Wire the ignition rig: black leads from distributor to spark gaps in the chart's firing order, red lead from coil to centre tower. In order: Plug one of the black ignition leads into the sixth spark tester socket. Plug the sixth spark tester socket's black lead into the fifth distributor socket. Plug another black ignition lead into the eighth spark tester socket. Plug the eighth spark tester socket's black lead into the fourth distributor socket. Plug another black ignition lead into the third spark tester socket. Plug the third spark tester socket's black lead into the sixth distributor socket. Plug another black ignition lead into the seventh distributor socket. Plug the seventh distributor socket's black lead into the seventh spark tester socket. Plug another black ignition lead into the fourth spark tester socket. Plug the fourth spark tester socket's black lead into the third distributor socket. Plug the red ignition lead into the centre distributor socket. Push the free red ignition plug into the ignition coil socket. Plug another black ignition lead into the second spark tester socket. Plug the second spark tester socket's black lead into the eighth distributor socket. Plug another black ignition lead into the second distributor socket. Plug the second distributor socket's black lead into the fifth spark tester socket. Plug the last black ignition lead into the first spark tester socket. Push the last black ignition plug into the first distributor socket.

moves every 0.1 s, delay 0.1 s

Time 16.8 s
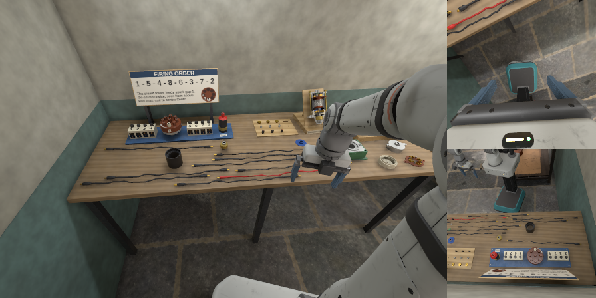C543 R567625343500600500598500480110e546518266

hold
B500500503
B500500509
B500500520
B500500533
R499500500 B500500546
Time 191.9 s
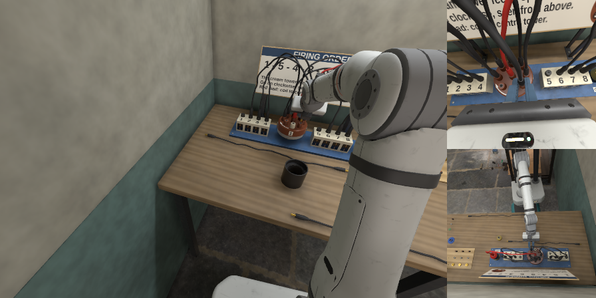C543 R578613419521576562595500468013e551529300

R500511501
R500512500
hold
R500503500
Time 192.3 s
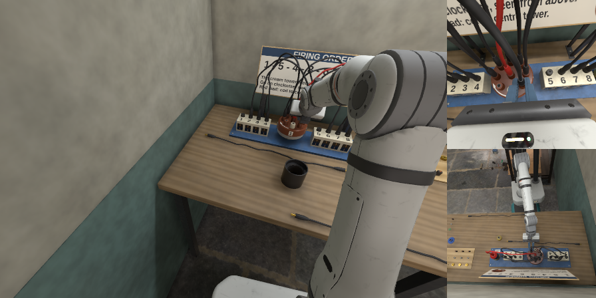C543 R578617419521575563595500468013e552530301

hold
hold
R501511501
R501519503
R501524504
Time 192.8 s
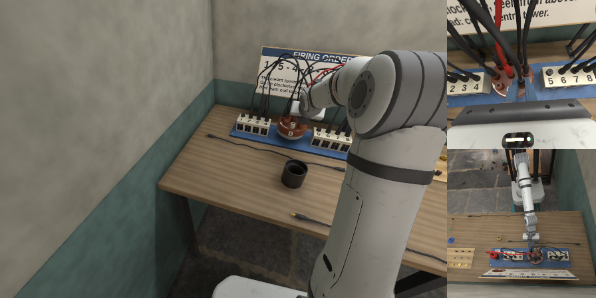C543 R579618420521574563595500468013e552530303

R501526504
R502527505498500501500
R501523504
R500509501
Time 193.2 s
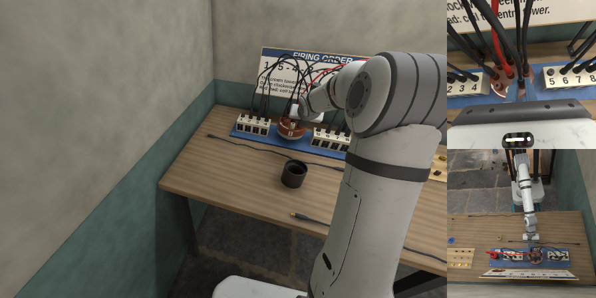C543 R579620421522573565595500468013e552531304

R499498498
R499496498
hold
hold
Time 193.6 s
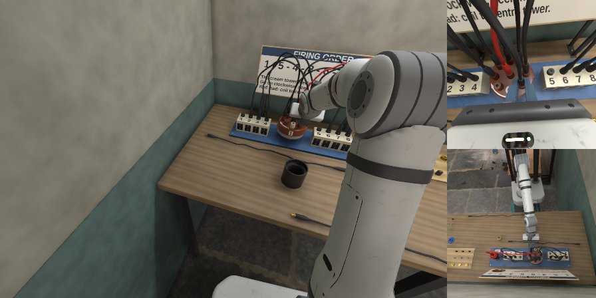C543 R579619419521575563595500468013e552530302

R499496498499500500510
R499496497499500500506
hold
hold
R500499499
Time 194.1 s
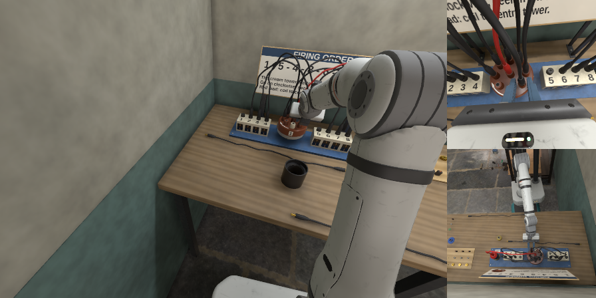C543 R578618419521575563595500468019e552530302

R497492491
R494485482500501501506
R493487476497504506500
R495494473494508511500
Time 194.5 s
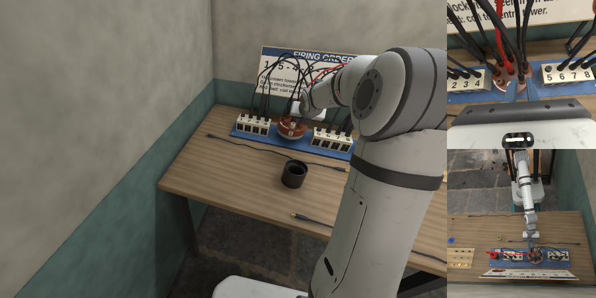C543 R577614414521576562594501467019e550526295

R497500473493510513500
R497503472493511514500
R498506471493511514500
R499507471493510514500
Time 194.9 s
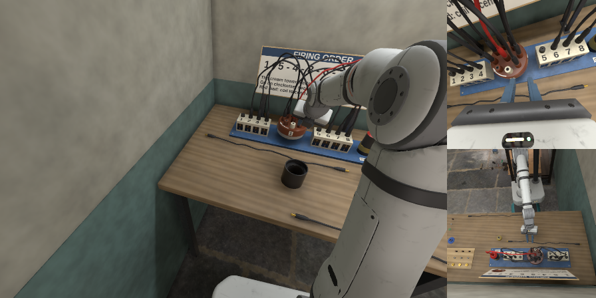C543 R576614403514584552588514454025e550524290

R499508471493510513500
R499509471493511513500
R498510470493511514500
R499510470493510514500
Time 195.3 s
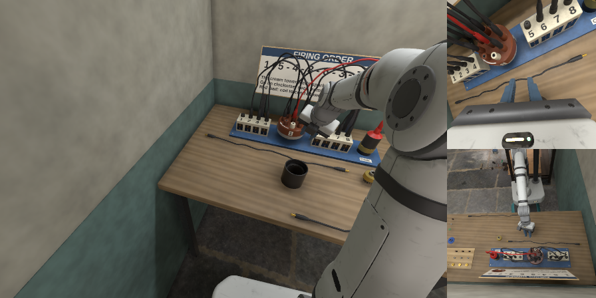C543 R575618389503591541573526437025e552522284

R499510471493510514500
R499510471493511513500
R500511470493511513500
R499510470493510514500
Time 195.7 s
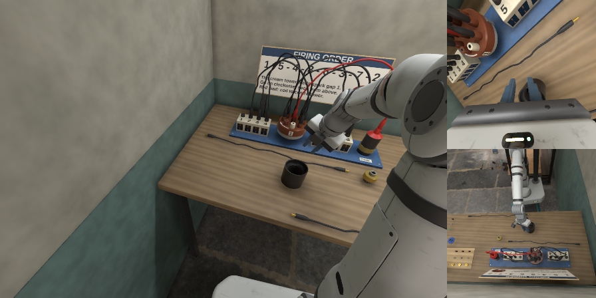C543 R574623376489594532556532424025e553522281

R499510471493510514500
R499510471493510513500
R499510471493510513500
R499510471493511514500
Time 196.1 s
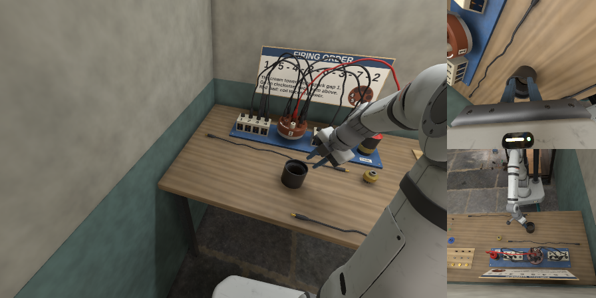C543 R574627363474593525537533413025e555521278

R499510471493511514500
R499510471493510514500
R499510472493510513500
R499510473493510513500
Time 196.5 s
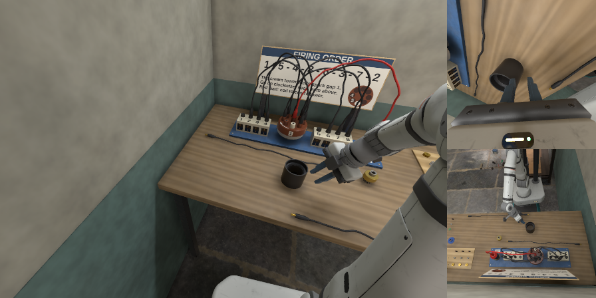C543 R574631352461589522518530406025e558521277

R499509473493510514500
R500508473493510514500
R500508474493510513500
R499508475493511513500
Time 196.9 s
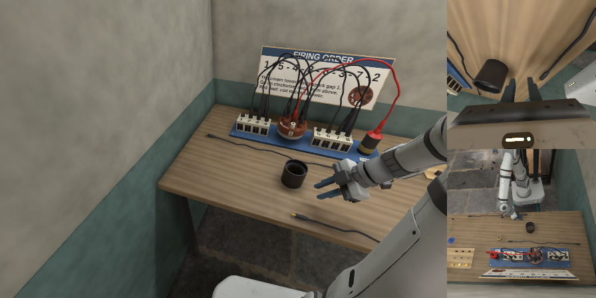C543 R574635340446582520497522402025e562522277

R499508476493511514500
R499507477493510514500
R499506480493510513500
R499505483493509512500
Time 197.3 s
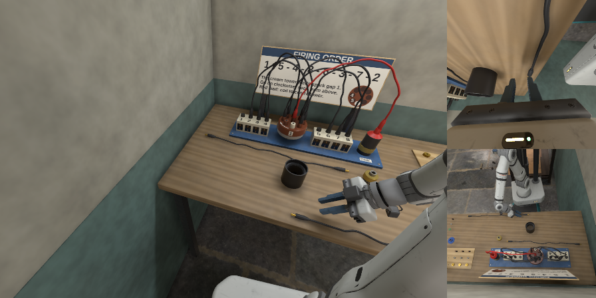C543 R573639329432570522476507403025e571524278

R500503490496506508500
hold
hold
hold
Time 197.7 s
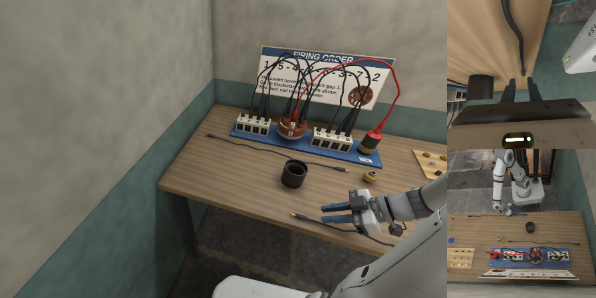C543 R573640325427564524468500405025e574525278

hold
hold
R486503501500502500500
R474508502500504500500
R472514505
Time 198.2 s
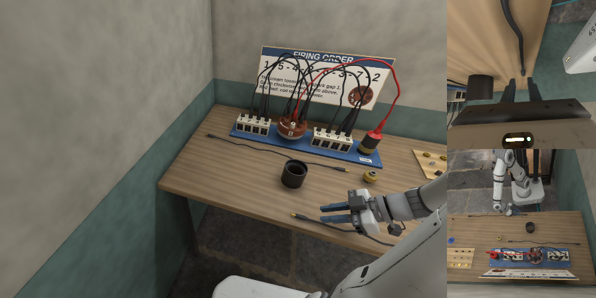C543 R569641325428564526467500406025e572525278

R478518507
R483516507
R488511504
R493508502
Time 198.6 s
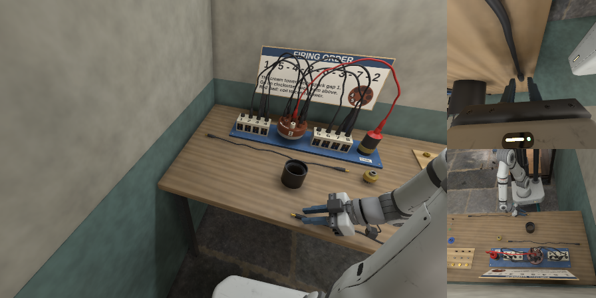C543 R560647328428565526465500406025e573526283

R496507501
hold
R500502500500500500475
hold
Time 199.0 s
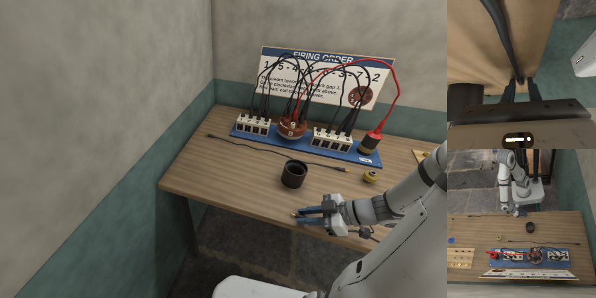C543 R559649328428564527465500406025e574527285

hold
hold
hold
hold
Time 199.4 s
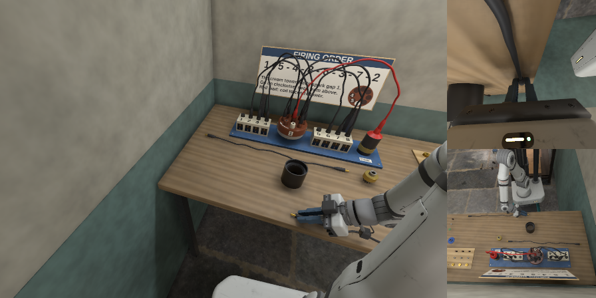C543 R559649328428564527465500406013e574527285

hold
hold
R500492500502496494500
R499481501505491488500
R490472503507489486500
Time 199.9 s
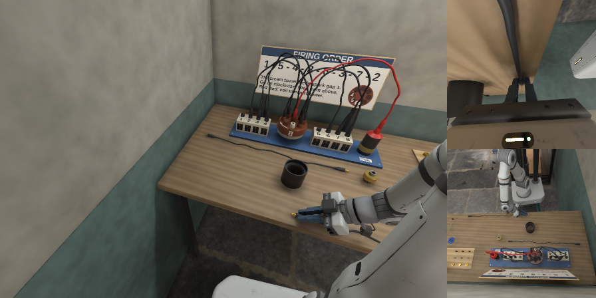C543 R559645328432569525472506404013e567524280

R481470507507489486500
R473469511506489486500
R467469514506489487500
R465471516507489487500
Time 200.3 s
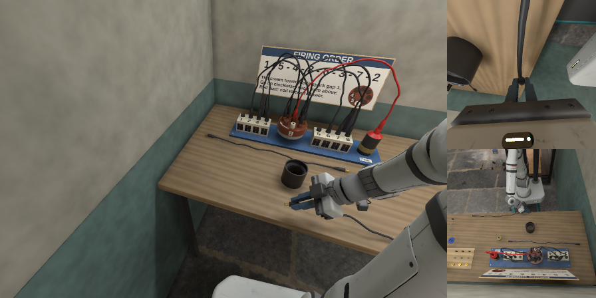C543 R548632333444580521491520402013e549518264

R464472517507489487500
R464474518507490487500
R465477520507490487500
R468480522506489487500
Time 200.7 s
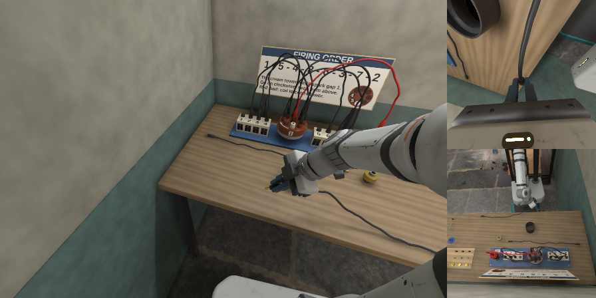C543 R534622339457587522509528405013e543518253

R472483524506489487500
R477485526507489487500
R482487528507489487500
R491490530507489487500
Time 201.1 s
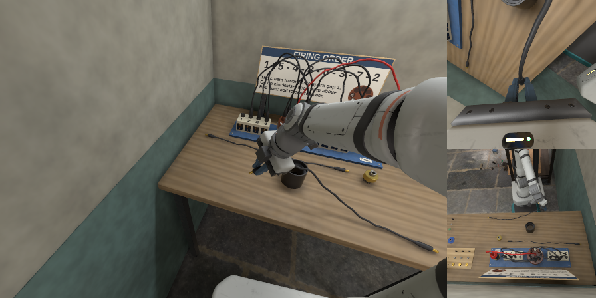C543 R522614351473593525533534412013e543518254

R498492532507489486500
R506494534507489486500
R513495537507490486500
R520497539506490486500
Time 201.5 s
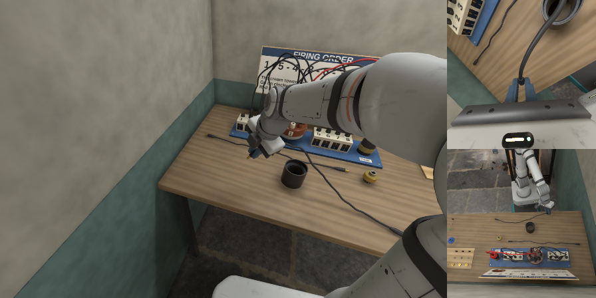C543 R523612364486594531552534421013e542518261

R524498540506489486500
R528499541507489486500
R531500543507489486500
R533500544507490486500
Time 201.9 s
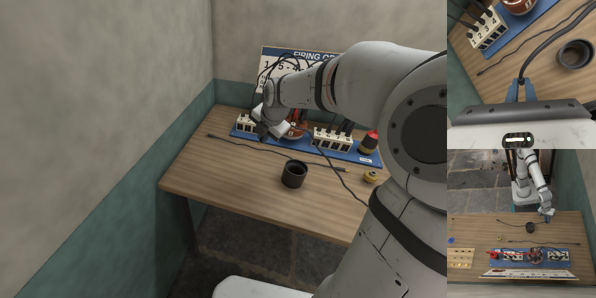C543 R533611382499592538570528434013e541519273

R535500544507490486500
R536500544507489486500
R535501544507489486500
R535502544507489486500
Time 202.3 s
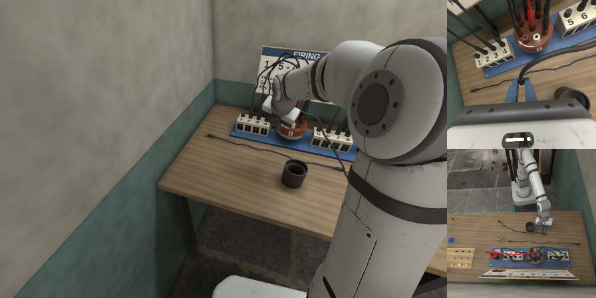C543 R548611401511587548584518449013e542523286

R534502542507489486500
R532502539507489486500
R527502535507490487500
R516501521505494491500
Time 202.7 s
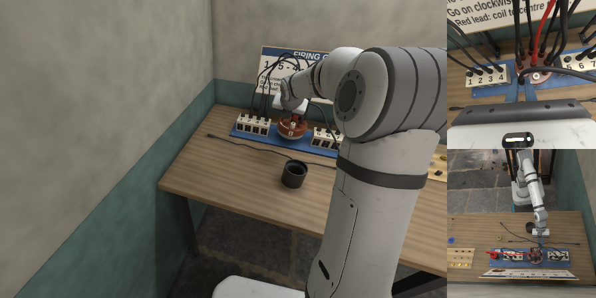C543 R563613421519578560594502467013e546529301

hold
hold
R500499499
hold
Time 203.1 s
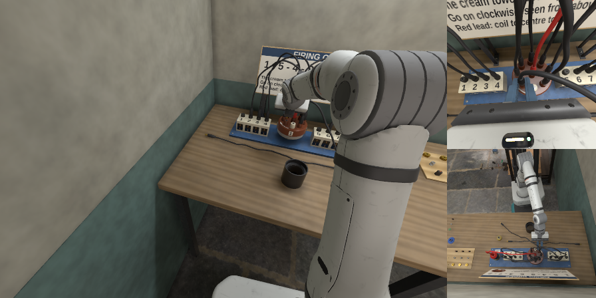C543 R564613423521576562595500469013e546530302

hold
hold
R501504500
R501508501
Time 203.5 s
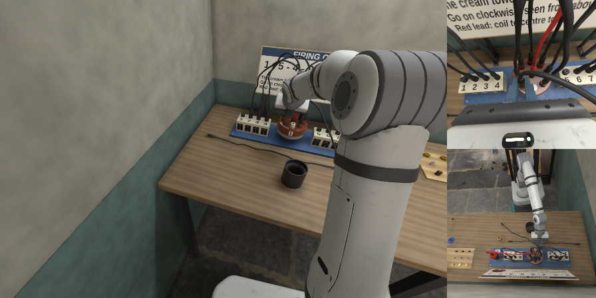C543 R564613423521576562595500469013e547530302

R501511501501500501500
R500512500
R500507499500500500500
hold
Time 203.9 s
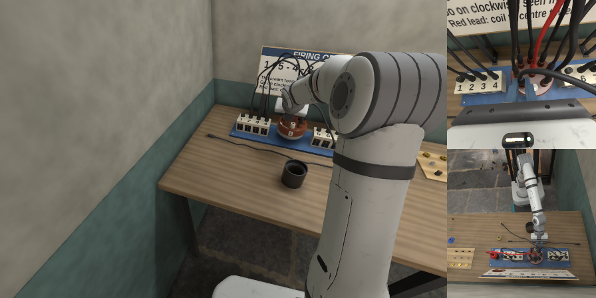C543 R565617423520575563595501468013e547531304

R499503500
hold
hold
R500511501
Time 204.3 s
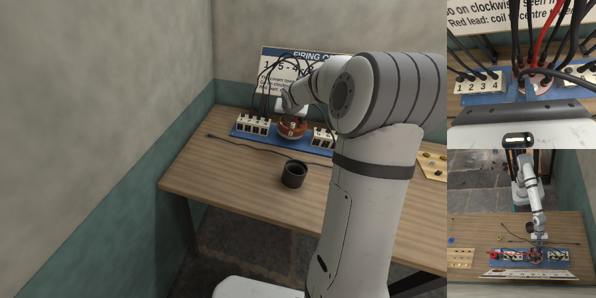C543 R565617423521575563595500468013e547531304

R500519502
R501524504
R501526504
R501526504
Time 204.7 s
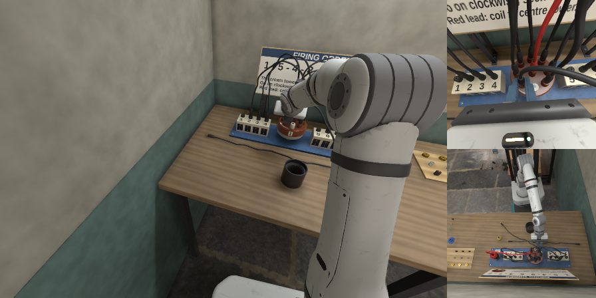C543 R565620425521574565595501469013e547532307

R501520503
R500509501
R499499498
R499496498
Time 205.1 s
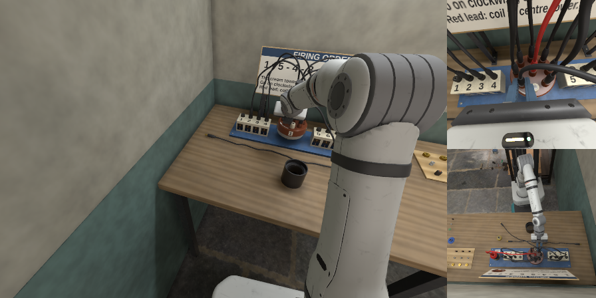C543 R565620423520574564595501469013e547531304

hold
hold
R499496498500500500510
R499496498500500500506
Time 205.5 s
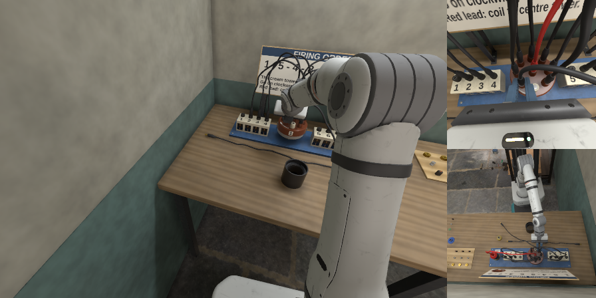C543 R565620423520575563595501468013e547531305

hold
hold
R500499498
R497492490
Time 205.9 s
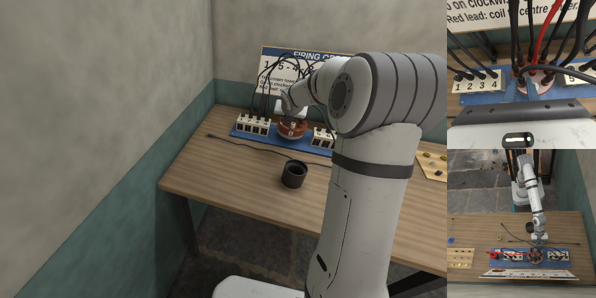C543 R565618423520575563595501468019e547531304

R494486481499500500506
R495487470493497499500
R498494461485494499500
R504498458482492499500
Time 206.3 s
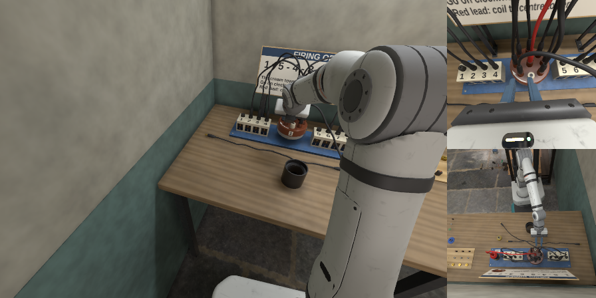C543 R563614413519579558596497471025e546527297

R510500457482492499500
R516501456481492499500
R520501456481492499500
R524503457481493499500
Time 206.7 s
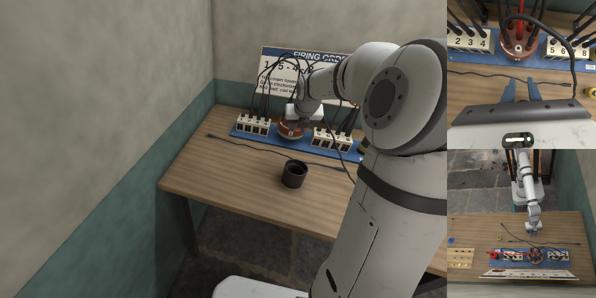C543 R569614392515593534599489487025e548523287

R527503458481493499500
R529504459481492499500
R531505460482492499500
R532506461482493499500
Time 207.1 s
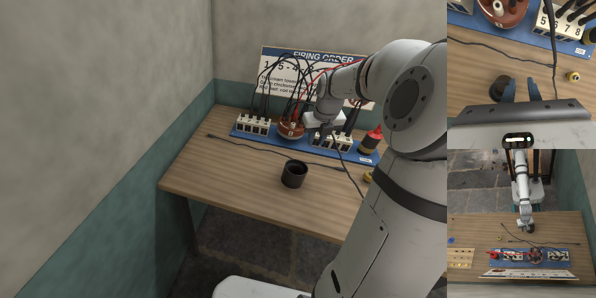C543 R581616375514599510599486502025e551523285

R533507462481493498500
R534508464481492498500
R535509466481492498500
R536510469481493499500
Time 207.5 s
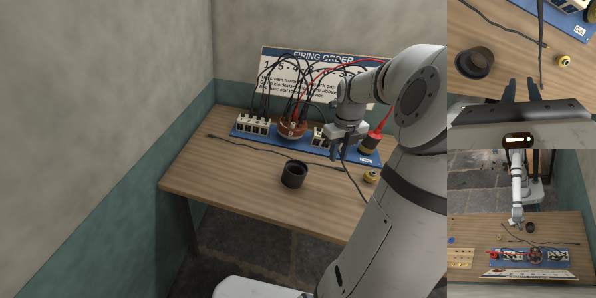C543 R595619359516597485598486517025e556524288

R535512472481493499500
R534514475482492498500
R531516479482492498500
R528521484482492498500
